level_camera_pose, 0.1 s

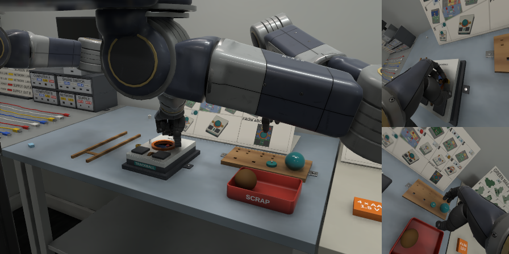R 195 229 723, 0 100 0, 47 0 88, 63, tips 15 8 124, 24 85 125, 7 86 126, -10 40 66, -21 40 59. L -40 326 809, 0 100 0, 16 0 -99, 6, tips 18 -32 106, 19 -60 108, 6 -45 63, -10 -43 56, -22 -42 51. Base. Camera 382, 0 32 95, 100 0 0
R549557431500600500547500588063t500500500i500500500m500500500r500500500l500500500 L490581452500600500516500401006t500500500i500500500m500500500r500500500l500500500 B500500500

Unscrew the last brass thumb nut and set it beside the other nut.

Rm500501500l500500499 L490580452500600500516500401000t500495497i501505497l501500500
